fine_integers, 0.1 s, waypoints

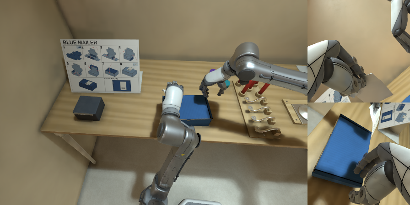R 644 73 151, 2 -26 -97, 13 96 -26, 38, tips 14 23 134, 25 78 136, 6 78 135, -12 79 132. L 596 263 208, 76 9 -64, -64 13 -75, 0, tips 17 -43 133, 24 -54 135, 6 -56 134, -11 -52 130. Base. Camera 139 299 743, 58 7 -81, 10 -99 -1
64353,7260,15057,2040,30721,-4048,3831,1413,2345,13391,2475,7813,13557,632,7779,13493,-1161,7904,13170,59557,26325,20799,-15871,17341,-6488,0,1745,-4344,13328,2440,-5449,13522,617,-5584,13434,-1110,-5191,13016,0,0,0

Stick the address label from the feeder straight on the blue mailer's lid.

64351,7278,15068,2037,30719,-4050,3772,1392,2378,13398,2474,7832,13560,633,7811,13515,-1162,7895,13172,60987,19395,20334,-15823,17428,-6487,0,1646,-5851,12727,2192,-4281,13015,567,-5056,13232,-1103,-5325,13067,6,-14,-10
